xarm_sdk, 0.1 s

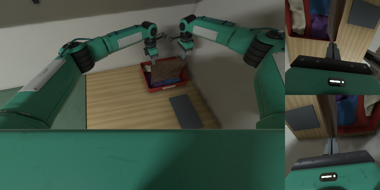R 733 -282 276, -12 -17 -98, 96 24 -16, 3. L 682 -75 275, -11 -20 -97, -96 -24 16, 2. Base. Head 0 60. Camera 125 -2 815, 50 0 -87, 0 -100 0
right.set_servo_cartesian([733.3, -281.7, 276.3, -170.9, 7.5, 105.2])
right.set_gripper_position(22)
left.set_servo_cartesian([681.7, -74.9, 275.1, 170.6, -9.4, -74.1])
left.set_gripper_position(18)
base.move(0.0, 0.0, 0.0)
head.move(-0.1, 59.9)

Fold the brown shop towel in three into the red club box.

right.set_servo_cartesian([736.4, -280.8, 264.9, -172.8, 8.0, 104.9])
right.set_gripper_position(13)
left.set_servo_cartesian([684.8, -73.1, 263.9, 172.5, -9.9, -74.4])
left.set_gripper_position(9)
base.move(0.1, -0.2, 0.0)
head.move(0.0, 60.0)
